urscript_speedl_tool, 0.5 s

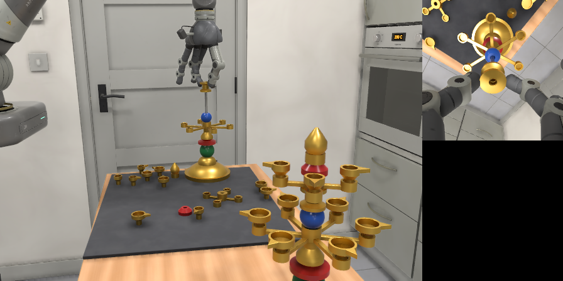R -19 120 1222, 0 100 0, -66 0 75, 30, tips 0 -27 176, 30 95 176, 0 26 178, -30 95 176. Base. Camera 438, 0 25 97, 100 2 0

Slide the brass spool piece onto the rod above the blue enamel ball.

speedl(in_tool([-0.002, -0.001, 0.112, -0.01, -0.02, 0.00]), a=5)
rq_move(229)
set_thumb([0.000, 0.000, 0.000])
set_index([0.000, 0.000, 0.000])
set_middle([0.000, 0.000, 0.000])
set_ring([0.000, 0.000, 0.000])
set_base([0.000, 0.000, 0.000])
